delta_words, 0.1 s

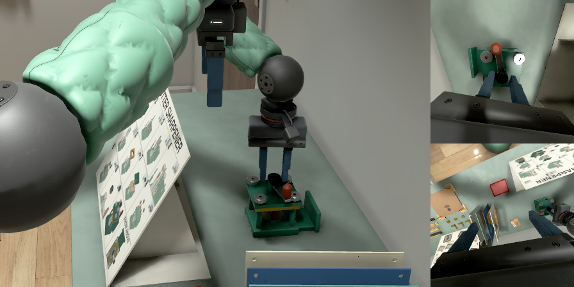R 3 402 959, 0 100 0, -7 0 100, 110. L 134 724 1252, 0 100 0, -100 0 1, 33. Camera 845, 1 46 89, 100 -2 0

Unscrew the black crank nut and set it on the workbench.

R right 0 L right 0 cw 11
